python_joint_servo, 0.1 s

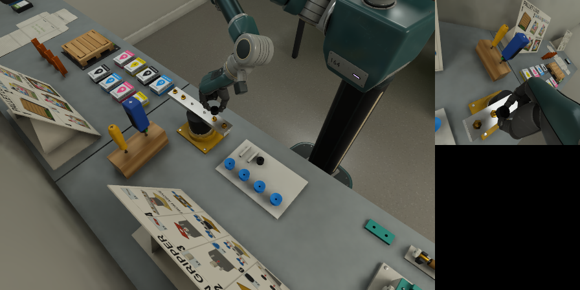R joints 120 40 -116 127 -105 94 -54, 464 -137 178, 0 0 -100, 72 -69 0, 9, tips 15 30 124, 15 64 125, 7 45 63, -10 42 56, -22 41 51. Torso joints 638. Base. Camera 731 334 765, -28 -50 -82, -83 56 -6
arm.servo_j([2.091, 0.703, -2.022, 2.215, -1.837, 1.643, -0.935])
arm.gripper.move(0.009)
arm.move_thumb(0.015, 0.030, 0.124)
arm.move_index(0.015, 0.064, 0.125)
arm.move_middle(0.007, 0.045, 0.063)
arm.move_ring(-0.010, 0.042, 0.056)
arm.move_little(-0.022, 0.041, 0.051)
torso.move(0.638)
base.move(0.000, 0.000, 0.000)

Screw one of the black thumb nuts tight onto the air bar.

arm.servo_j([2.098, 0.834, -2.066, 2.226, -1.916, 1.603, -1.057])
arm.gripper.move(0.000)
arm.move_thumb(0.016, 0.039, 0.122)
arm.move_index(0.016, 0.056, 0.123)
arm.move_little(-0.021, 0.041, 0.052)
